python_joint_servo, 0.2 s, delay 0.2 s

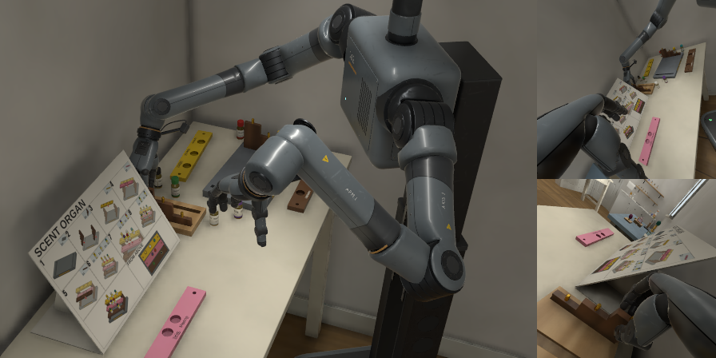R joints 27 44 -31 73 83 -57 -57, 598 -277 112, 1 2 -100, 48 88 2, 26, tips 17 26 124, 25 68 125, 6 68 125, -14 68 121. L joints 7 59 22 127 101 -99 -28, 432 303 455, 1 0 -100, -36 93 -1, 96, tips 17 13 122, 29 -106 123, 6 -107 125, -18 -107 121. Torso joints 858. Base. Camera 617 1311 1308, -18 -79 -59, -98 19 4
right.servo_j([0.468, 0.766, -0.535, 1.279, 1.453, -0.993, -0.992])
right.gripper.move(0.026)
right.move_thumb(0.017, 0.026, 0.124)
right.move_index(0.025, 0.068, 0.125)
right.move_middle(0.006, 0.068, 0.125)
right.move_ring(-0.014, 0.068, 0.121)
left.servo_j([0.129, 1.024, 0.390, 2.221, 1.760, -1.732, -0.491])
left.gripper.move(0.096)
left.move_thumb(0.017, 0.013, 0.122)
left.move_index(0.029, -0.106, 0.123)
left.move_middle(0.006, -0.107, 0.125)
left.move_ring(-0.018, -0.107, 0.121)
torso.move(0.858)
base.move(0.000, 0.000, 0.000)

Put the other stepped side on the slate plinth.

right.servo_j([0.478, 0.750, -0.553, 1.252, 1.432, -0.986, -0.992])
right.move_index(0.026, 0.068, 0.125)
right.move_middle(0.006, 0.067, 0.125)
right.move_ring(-0.015, 0.068, 0.121)
left.servo_j([0.129, 1.024, 0.390, 2.219, 1.760, -1.732, -0.493])
